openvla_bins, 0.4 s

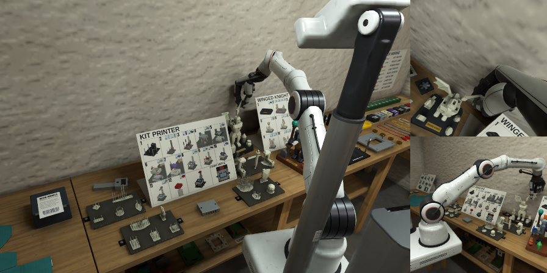R 193 -167 1511, -5 86 50, -60 -43 68, 0, tips 22 58 176, 34 76 178, 10 78 177, -15 61 79, -31 59 72. Base. Camera 853, 6 -86 -51

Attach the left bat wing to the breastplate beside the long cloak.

127 146 138 128 128 128 0 128 128 128 128 128 128 128 128 128 128 128 128 128 128 128 128 128 128
